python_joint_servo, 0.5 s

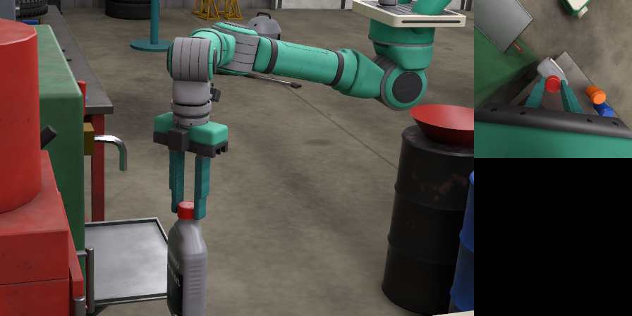R joints 1 102 -86 69 -80 98 29, 660 371 325, -1 0 -100, -63 77 1, 38. Camera 1001 1638 900, -30 -89 -34, -95 30 6
arm.servo_j([0.022, 1.772, -1.506, 1.199, -1.393, 1.709, 0.508])
arm.gripper.move(0.038)

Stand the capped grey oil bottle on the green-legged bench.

arm.servo_j([-0.256, 1.753, -1.561, 0.833, -1.444, 1.699, 0.346])
arm.gripper.move(0.000)
